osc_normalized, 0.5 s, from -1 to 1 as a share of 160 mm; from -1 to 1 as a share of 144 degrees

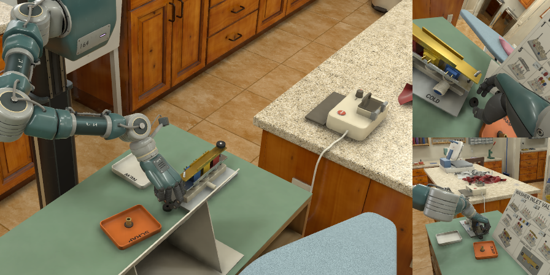R 524 -150 891, -1 1 -100, 100 -1 -1, 31, tips 15 24 124, 24 69 125, 7 70 125, -10 41 66, -21 39 59. Base. Camera 1312 -1154 2045, -45 67 -59, 81 59 5

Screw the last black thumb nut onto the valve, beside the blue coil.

[-0.001, 0.002, -0.005, 0.000, 0.000, 0.000, 0.35, 0.000, 0.000, 0.000, 0.000, 0.000, 0.000, 0.000, 0.000, 0.000, 0.000, 0.000, 0.000, 0.000, 0.000, 0.000, 0.000, 0.000, 0.000]
